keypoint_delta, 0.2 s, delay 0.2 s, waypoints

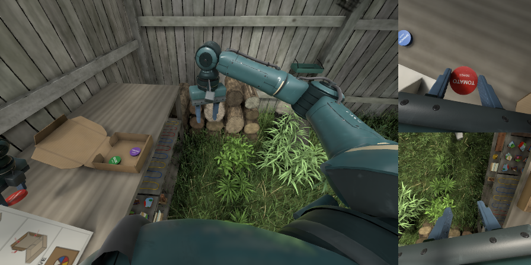R 28 323 421, 1 100 0, -97 1 -24, 50. L -607 467 196, -33 93 -18, -7 17 98, 52. Base. Camera 1405, 0 69 73, 100 0 0

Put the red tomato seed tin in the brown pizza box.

R500500500499500501499500500 L551491557508498515482506532 B499500500
